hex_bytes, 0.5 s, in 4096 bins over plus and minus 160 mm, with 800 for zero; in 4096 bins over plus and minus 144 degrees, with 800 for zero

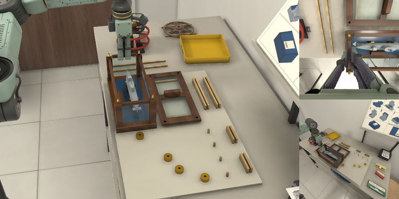R -90 760 1204, 0 100 0, 18 0 -98, 7. Base. Camera 891, 0 62 78, 100 0 0

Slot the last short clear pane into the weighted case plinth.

801800868800800800FFF800800800
